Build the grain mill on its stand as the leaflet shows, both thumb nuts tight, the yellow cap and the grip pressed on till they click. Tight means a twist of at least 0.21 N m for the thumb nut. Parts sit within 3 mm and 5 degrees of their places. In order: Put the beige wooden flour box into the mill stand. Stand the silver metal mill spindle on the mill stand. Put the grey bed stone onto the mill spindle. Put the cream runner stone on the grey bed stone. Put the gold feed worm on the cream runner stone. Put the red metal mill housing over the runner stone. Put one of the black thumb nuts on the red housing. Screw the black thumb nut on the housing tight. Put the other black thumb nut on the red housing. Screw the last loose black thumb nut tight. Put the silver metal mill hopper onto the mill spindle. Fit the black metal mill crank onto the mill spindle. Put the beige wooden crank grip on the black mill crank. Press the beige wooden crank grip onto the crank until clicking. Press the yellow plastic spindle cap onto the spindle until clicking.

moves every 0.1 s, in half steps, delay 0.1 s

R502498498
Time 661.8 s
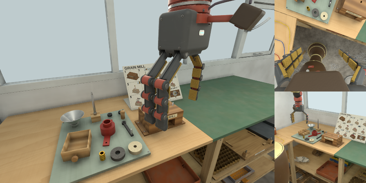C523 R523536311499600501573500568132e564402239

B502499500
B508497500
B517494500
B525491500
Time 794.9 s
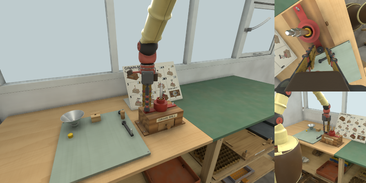C523 R512575394499600499497499400037e540437319

R448490534500446498500
R448502536498436500500
R455508531500432502500
R459508528500430502500
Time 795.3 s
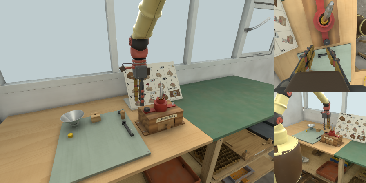C523 R502573401500600499535499406048e534443323

R462506525502430500500
R465508523502430500500
R463512523502430502500
R464514525500430502500
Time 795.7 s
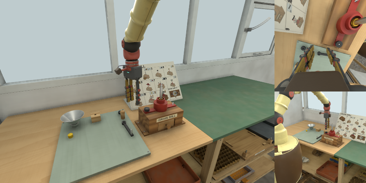C523 R494576406500600499575499434048e530450327

R467516524500430500500
R467514524502428500500
R465516521502428502500
R465518521502430502500
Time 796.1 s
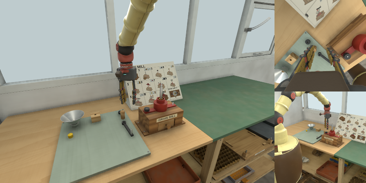C523 R487580412501600499598499478048e526457330

R465520523502430502500
R465524523500432500500
R467528520500436500500
R472528519502444502500
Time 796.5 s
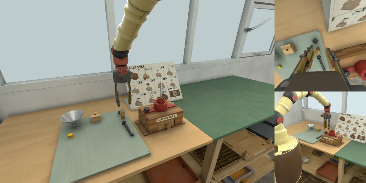C523 R480585417501600499596499527048e521468334

R479526514502454502500
R483524511502464500500
R489522506502476500500
R491520502502488500500
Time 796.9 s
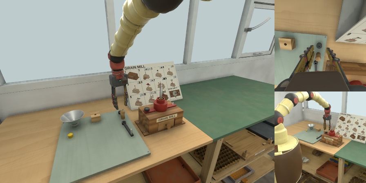C523 R475591420501600500584500555048e519476336

R496512499
R498506498
hold
hold
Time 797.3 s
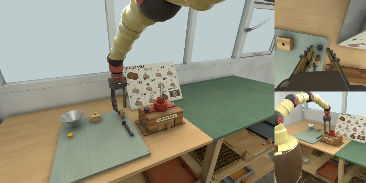C523 R474594421500600500582500557048e519477337

hold
R501514496
R501530496
R501534494
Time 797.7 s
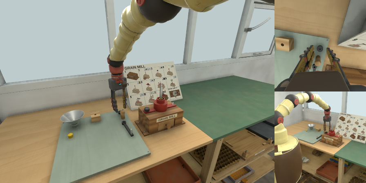C523 R475597421500600500582500557048e518480337

R501518496
R501508496
R501502496500498502460
R501498496500498502460
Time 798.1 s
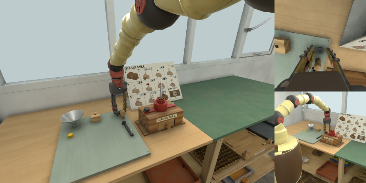C523 R475601421500600500582500557048e518482338

R500496498500500500460
hold
R499496496500500500460
R501494496500500500464
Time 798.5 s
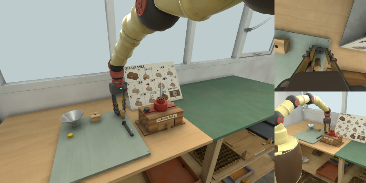C523 R475601421500600500582500557031e518483338

R501494496
hold
hold
hold
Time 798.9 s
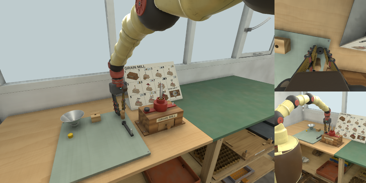C523 R474601421500600499582500557027e518482338

R501474496
R503450496
R511418496502494500500
R525404489500484500500
R541390488500474500500
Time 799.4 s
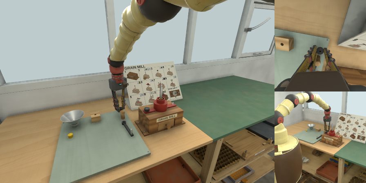C523 R475593421500600500581500558027e519476336

R554388485498468500500
R567392483498462500500
R573394482498458500500
R579400482498456498500
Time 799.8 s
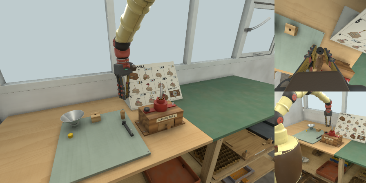C523 R487569418499600501564500577027e529452330

R584404481498454498500
R590412478498452498500
R597416477498450500500
R601424476498450500500
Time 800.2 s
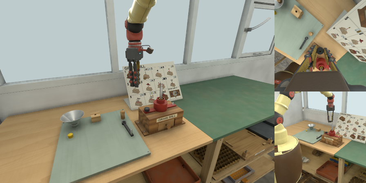C523 R502553415500600501540499591027e537440324

R607434475498450500500
R614456474498450498500
R616480473498450498500
R610520474498452498500
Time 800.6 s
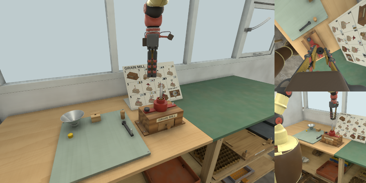C523 R523540411499600501507499600027e549429317

R595556477498456500500
R571592482498458500500
R545604489500462498500
R524600491500470498500
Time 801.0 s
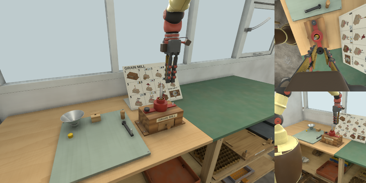C523 R543550408499600500475500597027e557429317

R512584492502478498500
R506562493502486500500
R503544495
R501524496
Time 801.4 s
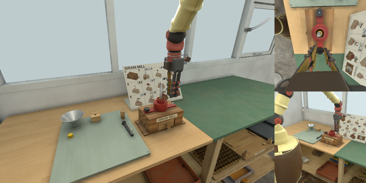C523 R546569407500600500459500591027e558437324

R498512498
R499504496
hold
hold
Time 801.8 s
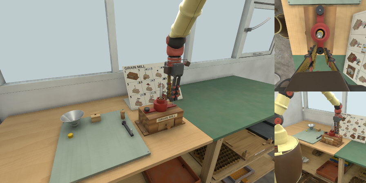C523 R546572407500600500459500591027e557438325

hold
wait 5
R502496498
R504498501
R508502502
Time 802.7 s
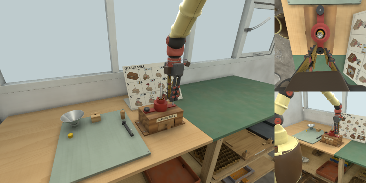C523 R546573407500600500459500591027e557438325

R508504500
R510502500
R508500502
R508500502
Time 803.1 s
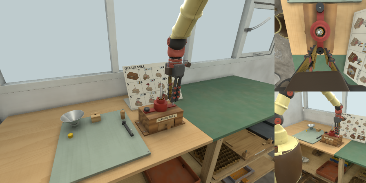C523 R548574408500600500459500591027e558440326

R508502502
R508504500
R504506499
R502506498
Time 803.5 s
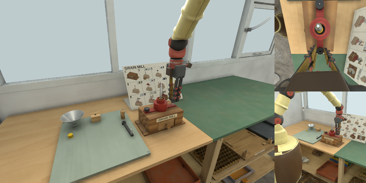C523 R550575409500600500459500591027e559441327

R500508498
R499508496
R499510496
R500496498
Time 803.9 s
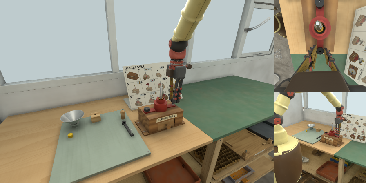C523 R550576409500600500459500591027e559442327

hold
R500484498
hold
hold
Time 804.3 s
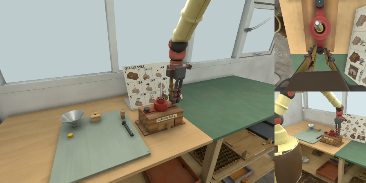C523 R550577409500600499459500591027e559441327

hold
R493484494
R488474491
R482472488
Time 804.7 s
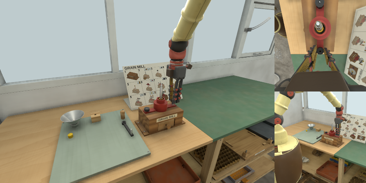C523 R550576409500600500459500591027e559441327

R482482486
R488492491
R495500495
R498502498
